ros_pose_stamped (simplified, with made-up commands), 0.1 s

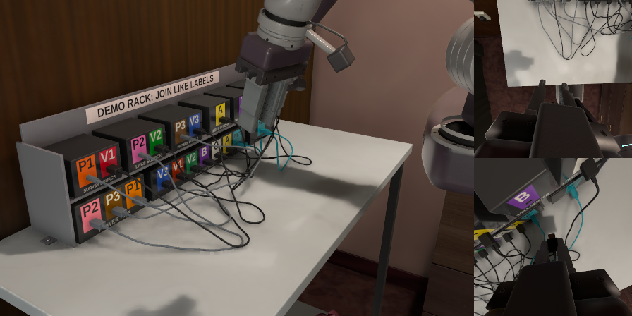R 591 -228 139, 28 -12 -95, -39 -92 0, 19. L 349 293 294, 29 -7 -95, -21 -98 1, 30. Base. Camera 42 852 490, 48 -79 -38, -85 -52 1
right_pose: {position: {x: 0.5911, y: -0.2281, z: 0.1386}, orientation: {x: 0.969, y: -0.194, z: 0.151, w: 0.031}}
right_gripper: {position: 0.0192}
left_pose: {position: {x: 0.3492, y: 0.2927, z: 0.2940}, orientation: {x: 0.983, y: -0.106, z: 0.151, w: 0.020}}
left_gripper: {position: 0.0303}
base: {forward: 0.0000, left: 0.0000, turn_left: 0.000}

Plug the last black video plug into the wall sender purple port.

right_pose: {position: {x: 0.6122, y: -0.2285, z: 0.1424}, orientation: {x: 0.979, y: -0.079, z: 0.189, w: 0.015}}
right_gripper: {position: 0.0002}
left_pose: {position: {x: 0.3492, y: 0.2928, z: 0.2940}, orientation: {x: 0.983, y: -0.106, z: 0.150, w: 0.020}}
